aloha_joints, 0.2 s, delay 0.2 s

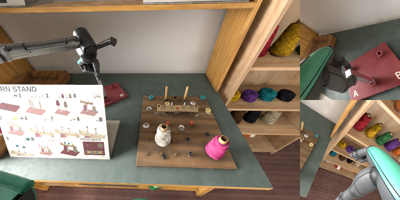R joints 44 90 12 118 97 -102 29, 352 -371 435, 0 1 -100, 100 0 0, 96, tips 15 -12 123, 21 106 124, 4 106 125, -13 107 122, -28 104 102. L joints 113 62 -111 95 60 -80 87, 569 390 184, 0 1 -100, -64 -76 -1, 3, tips 15 -34 124, 16 -60 125, 7 -45 63, -10 -42 56, -22 -42 51. Torso joints 271. Base. Head 12 39. Camera 126 18 509, 70 17 -70, 21 -98 -2
[1.976, 1.074, -1.943, 1.662, 1.049, -1.399, 1.518, 0.03, 0.015, -0.034, 0.124, 0.016, -0.060, 0.125, 0.007, -0.045, 0.063, -0.010, -0.042, 0.056, -0.022, -0.042, 0.051, 0.772, 1.578, 0.212, 2.053, 1.694, -1.781, 0.501, 1.00, 0.015, -0.012, 0.123, 0.021, 0.106, 0.124, 0.004, 0.106, 0.125, -0.013, 0.107, 0.122, -0.028, 0.104, 0.102, 0.271, 0.000, 0.000, 0.000, 0.214, 0.675]

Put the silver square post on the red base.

[1.963, 1.074, -1.945, 1.664, 1.040, -1.389, 1.527, 0.00, 0.017, -0.053, 0.117, 0.019, -0.042, 0.118, 0.007, -0.045, 0.062, -0.010, -0.042, 0.056, -0.021, -0.042, 0.051, 0.773, 1.576, 0.213, 2.053, 1.693, -1.782, 0.501, 1.00, 0.015, -0.012, 0.123, 0.021, 0.106, 0.124, 0.004, 0.106, 0.125, -0.013, 0.107, 0.122, -0.028, 0.104, 0.102, 0.271, 0.000, 0.000, 0.000, 0.217, 0.675]
